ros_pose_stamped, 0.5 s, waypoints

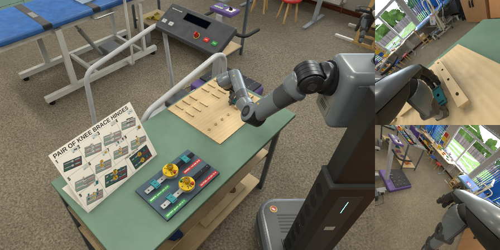R 472 -153 476, 0 -1 -100, 94 -34 0, 96, tips 17 -13 122, 29 106 123, 6 107 125, -18 107 121. L 533 384 26, 1 0 -100, -70 71 -1, 54, tips 16 -10 124, 27 -81 125, 6 -81 125, -13 -40 67. Base. Camera -823 680 1142, 72 -1 -70, -1 -100 0
right_pose: {position: {x: 0.4718, y: -0.1530, z: 0.4758}, orientation: {x: 0.820, y: 0.573, z: -0.004, w: 0.002}}
right_gripper: {position: 0.0960}
right_thumb: {thumb_x: 0.0168, thumb_y: -0.0127, thumb_z: 0.1219}
right_index: {index_x: 0.0291, index_y: 0.1060, index_z: 0.1235}
right_middle: {middle_x: 0.0056, middle_y: 0.1070, middle_z: 0.1246}
right_ring: {ring_x: -0.0180, ring_y: 0.1068, ring_z: 0.1211}
left_pose: {position: {x: 0.5331, y: 0.3841, z: 0.0255}, orientation: {x: -0.381, y: 0.924, z: -0.003, w: 0.004}}
left_gripper: {position: 0.0541}
left_thumb: {thumb_x: 0.0165, thumb_y: -0.0102, thumb_z: 0.1241}
left_index: {index_x: 0.0267, index_y: -0.0811, index_z: 0.1248}
left_middle: {middle_x: 0.0056, middle_y: -0.0806, middle_z: 0.1249}
left_ring: {ring_x: -0.0131, ring_y: -0.0399, ring_z: 0.0669}
base: {forward: 0.0000, left: 0.0000, turn_left: 0.000}

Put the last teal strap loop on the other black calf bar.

right_pose: {position: {x: 0.4715, y: -0.1536, z: 0.4758}, orientation: {x: 0.820, y: 0.572, z: -0.004, w: 0.003}}
left_pose: {position: {x: 0.5330, y: 0.3838, z: 0.0253}, orientation: {x: -0.381, y: 0.925, z: -0.003, w: 0.005}}
left_gripper: {position: 0.0303}
left_thumb: {thumb_x: 0.0165, thumb_y: -0.0160, thumb_z: 0.1241}
left_index: {index_x: 0.0252, index_y: -0.0713, index_z: 0.1249}
left_middle: {middle_x: 0.0056, middle_y: -0.0722, middle_z: 0.1250}
left_ring: {ring_x: -0.0133, ring_y: -0.0399, ring_z: 0.0662}
base: {forward: 0.0001, left: 0.0000, turn_left: -0.001}
